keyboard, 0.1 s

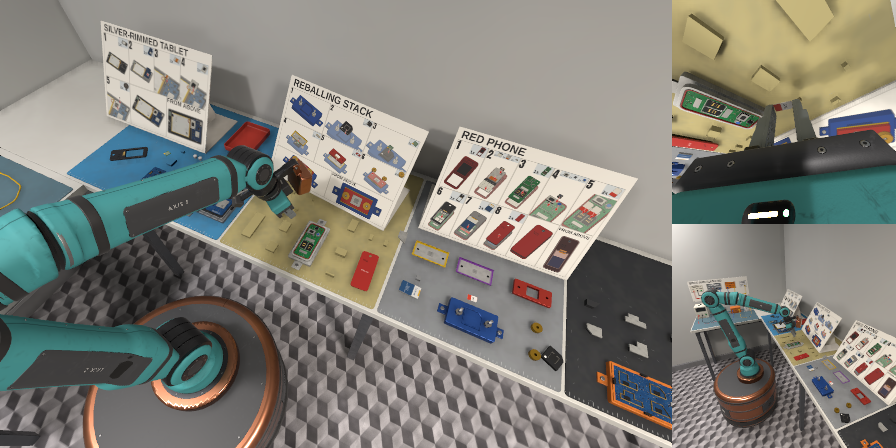R -92 729 547, 31 93 20, -52 -1 86, 24. Camera 780, 5 82 57, 100 -6 0

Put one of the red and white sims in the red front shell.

> d6 s11 e9 x3
